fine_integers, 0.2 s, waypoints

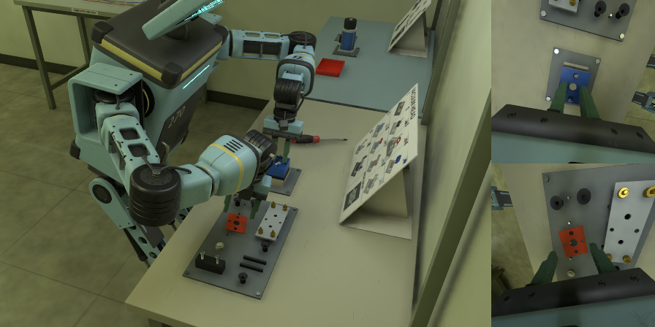R 364 -207 62, -21 -4 -98, 95 21 -22, 62. L 397 45 81, -1 -20 -98, -100 0 1, 24. Base. Camera 694 -1068 856, -28 77 -57, 94 35 1
36448,-20724,6205,-18674,-23310,2479,6177,39685,4475,8090,21110,-21074,2037,2410,0,0,0

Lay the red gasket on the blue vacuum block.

36439,-20746,6192,-18672,-23309,2477,6177,39817,4990,9682,20940,-21282,2055,2410,14,1,-2
